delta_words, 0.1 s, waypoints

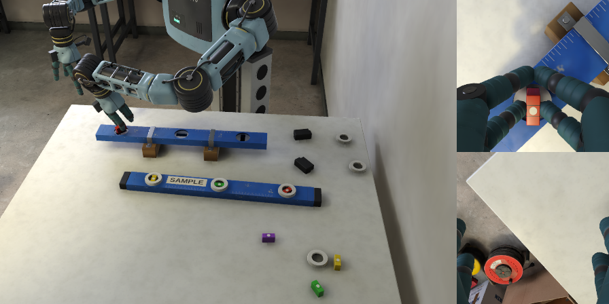R -497 772 1297, 0 100 0, 75 0 -66, 112, tips 19 -66 131, 19 66 131, -19 66 131, -19 -66 131. L -322 840 1175, 26 94 23, 64 1 -77, 0, tips 19 8 130, 19 -6 130, -19 -12 131, -19 13 131. Base. Camera 929, 0 63 77, 100 0 0

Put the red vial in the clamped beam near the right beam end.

R right 0 cw 1 L left 1 down 5 near 1 tipnear 1t500498500i500504499m500505498r500495498 B500500500
